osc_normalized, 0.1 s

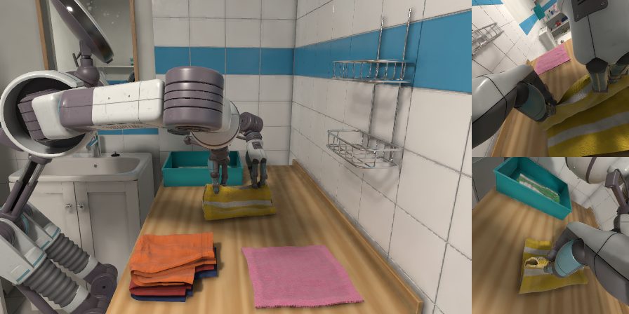R 563 -29 106, -4 -9 -99, 44 89 -10, 0, tips 21 41 154, 29 61 154, 6 62 155. L 713 -28 110, 1 -10 -100, -9 99 -10, 0, tips 20 -43 153, 30 -61 155, 6 -61 153. Base. Camera 365 -1188 543, 22 94 -26, 97 -22 1

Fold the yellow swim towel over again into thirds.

[-0.005, -0.054, 0.046, 0.014, -0.004, -0.017, 1.00, 0.000, 0.000, 0.000, 0.000, 0.000, 0.000, 0.000, 0.000, 0.000, -0.007, -0.060, 0.055, 0.020, 0.000, -0.005, 1.00, 0.000, 0.000, 0.000, 0.000, 0.000, 0.000, 0.000, 0.000, 0.000, 0.000, 0.000, 0.000]
